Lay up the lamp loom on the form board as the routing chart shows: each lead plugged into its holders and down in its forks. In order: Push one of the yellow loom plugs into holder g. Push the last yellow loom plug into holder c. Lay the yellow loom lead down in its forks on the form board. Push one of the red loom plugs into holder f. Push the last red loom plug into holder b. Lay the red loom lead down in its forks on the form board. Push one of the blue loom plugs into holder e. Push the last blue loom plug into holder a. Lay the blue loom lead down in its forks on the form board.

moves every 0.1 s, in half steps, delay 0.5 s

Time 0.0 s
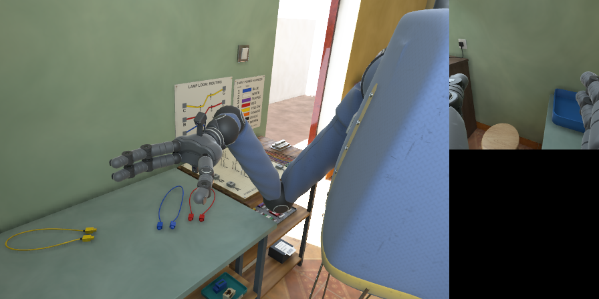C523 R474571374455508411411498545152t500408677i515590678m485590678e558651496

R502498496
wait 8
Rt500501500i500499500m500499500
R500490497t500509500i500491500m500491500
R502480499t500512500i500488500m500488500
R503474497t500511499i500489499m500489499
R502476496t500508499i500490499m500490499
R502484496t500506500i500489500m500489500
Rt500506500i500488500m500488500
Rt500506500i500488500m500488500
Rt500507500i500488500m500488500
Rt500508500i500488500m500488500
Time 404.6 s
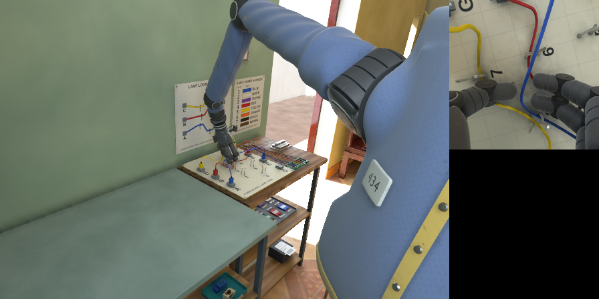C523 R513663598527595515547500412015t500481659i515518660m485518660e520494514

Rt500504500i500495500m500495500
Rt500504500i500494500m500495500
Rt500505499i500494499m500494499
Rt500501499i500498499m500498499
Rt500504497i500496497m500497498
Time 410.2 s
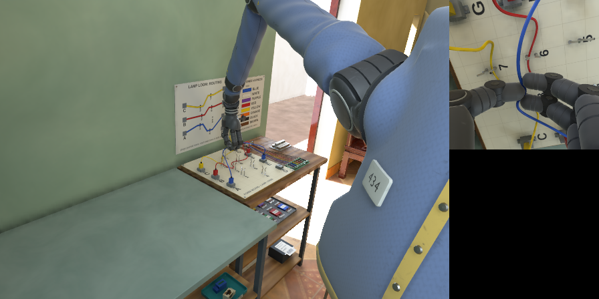C523 R515649600506600503552500415000t500489659i515507660m485506660e531481514

R543480453501506498500e478484485
R543488453500504500500e492488491
R545494454e504494498
R547498453498502499500e497498498
R545500454e476504493
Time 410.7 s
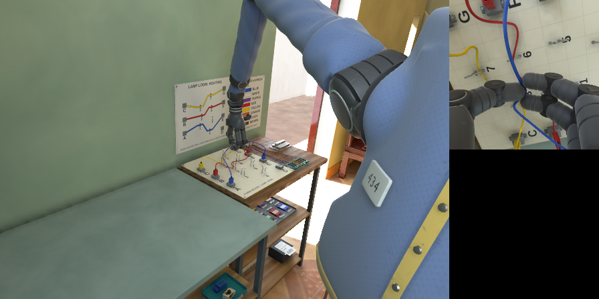C523 R522643591507600504547500412000t500489659i515507660m485506660e526472508

R542502455497502501500e481508496
R540504458498502503500e502508504
R540506466497504505500e521508512
R538506469497504505500e523510516
R535508471496506507500e510518515
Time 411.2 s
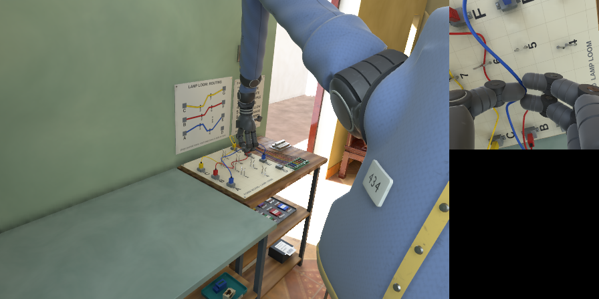C523 R534642579508600505545501411000t500489659i515507660m485506660e522466504

R532510472496506507500e498528515
R526508478496506507500e501526514
R521504484e511518513
R512500491
R505498496499500502500
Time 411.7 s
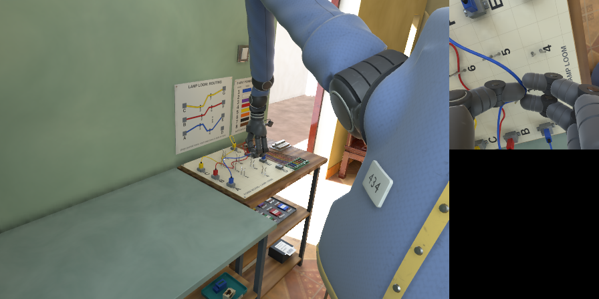C523 R544645570503600502542501409000t500490659i515507660m485506660e524465504

hold
hold
R506498497501500498500
R512500495503500495500
R517502491505500491500
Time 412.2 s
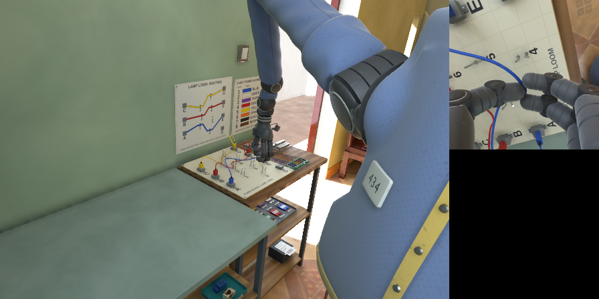C523 R548646567500600500539500408000t500490659i515507660m485506660e524467505

R522502490504500489500
R525504489504500489500
R524506491504500489500i500496498
R519504490503500490500
R513500494503500495500
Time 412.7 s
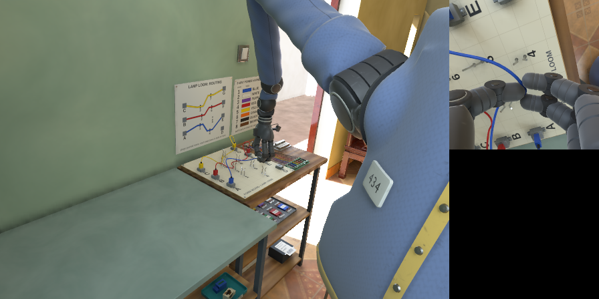C523 R550647566503600502539500408000t500490659i515507660m485506660e522467505

R507498495502500497500
hold
hold
hold
R503502499
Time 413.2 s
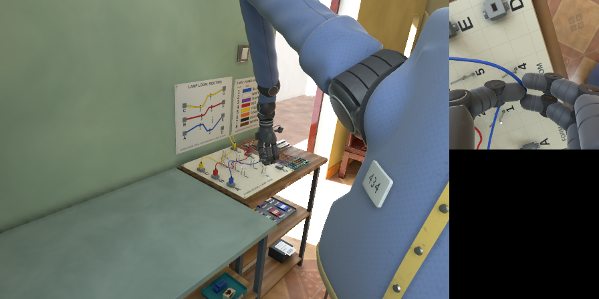C523 R555649564512599505539500408000t500490659i515507660m485506660e518469503

R503506499
R504512498
R502516497
R500518496501500503500
R499516495
R496514495500500504500
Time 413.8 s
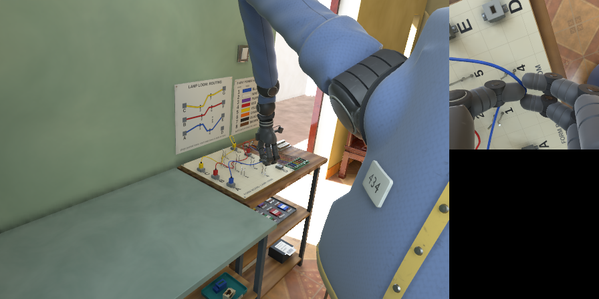C523 R555649564513599505539500408000t500490659i515506660m485506660e517470503

R493512496500500507500
R490512497501500510500
R488512498501500510500
R488510498502500508500
R487506499504500509500
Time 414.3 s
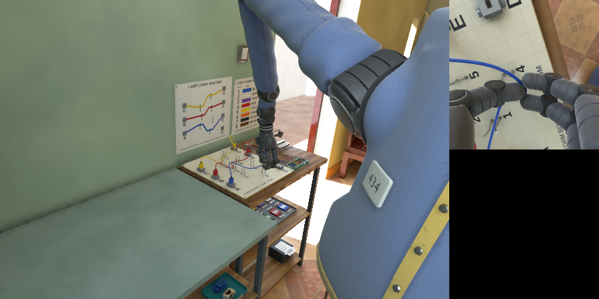C523 R555654563512599505539500408000t500490659i515506660m485506660e518473506

R489504499504500509500
R492502498503498506500
R497500498
hold
hold
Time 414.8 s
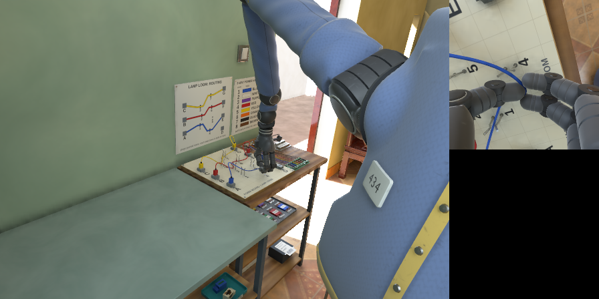C523 R551658563504600506539504408000t500490659i515506660m485506660e522475508

R503502499499500502500
R503506499e517516514
R502510497499502502500
R502514497499502502500
R501514498497502501500
R500510500495502501500
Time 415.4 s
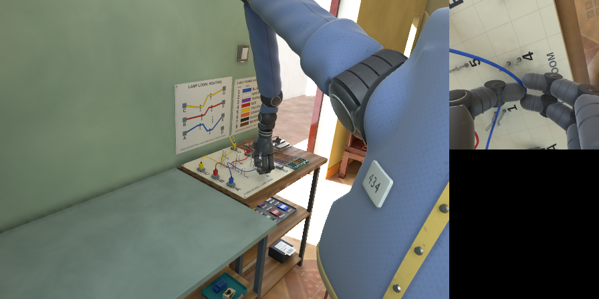C523 R549659563500600508539507408000t500490659i515506660m485506660e523475509

R500508500493504500500
R502506501488508500500
R501504503487510499500
R500504504487508499500
R496504502488508500500
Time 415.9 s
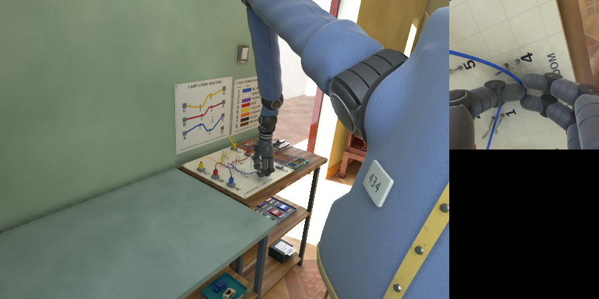C523 R549663563499600506538506408000t500490659i515506660m485506660e526478511

R496504500489508503500
R492500498490504506500
R490498497491502508500
R490496497492502509500
R490498497491502511500e519530515
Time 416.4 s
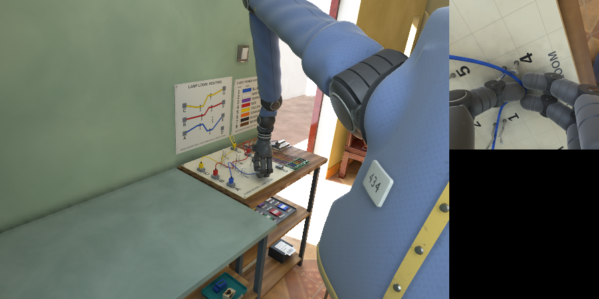C523 R549666564500600495531495405000t500490659i515506660m485506660e529482514

R489498499491502511500e513532514
R490498497490502510500e513532514
R492496498492502509500
R498498496494502506500
hold
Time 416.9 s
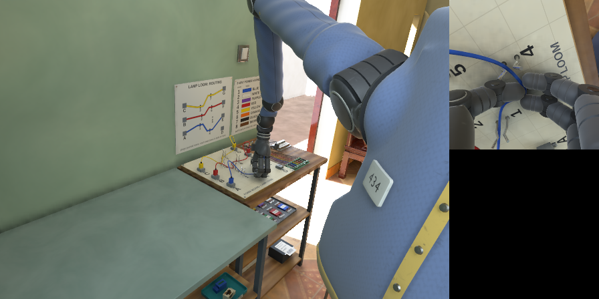C523 R546666564493599486528489405000t500490659i515506660m485506660e533485516

R498498499
Rt500503498i500497499m500498499
Rt500503499
hold
Rt500499499i500501500m500502500
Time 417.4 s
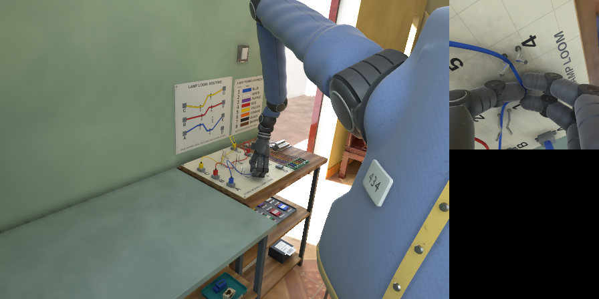C523 R543666563486597480527484405000t500490659i515506660m485506660e535489518

Rt500493500i500509500m500510500
Rt500489500i500511499m500515500
R502496497t500489500i500513500
Rt500491501
Rt500493502
Rt500496501
